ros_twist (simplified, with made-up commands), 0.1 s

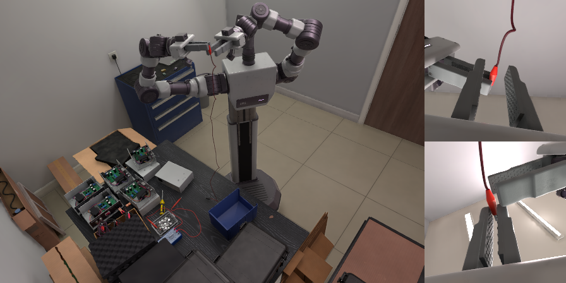R 415 -242 1689, 57 81 13, -82 57 0, 8. L 410 -242 1659, 66 -75 -3, 75 65 12, 29. Camera 1339 -362 2102, -73 7 -68, 18 98 -9

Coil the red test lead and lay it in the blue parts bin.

right_twist: {linear: {x: 0.000, y: 0.000, z: 0.000}, angular: {x: 0.00, y: 0.00, z: 0.00}}
right_gripper: {position: 0.000}
left_twist: {linear: {x: 0.024, y: -0.028, z: 0.000}, angular: {x: 0.00, y: 0.00, z: 0.00}}
left_gripper: {position: 0.016}
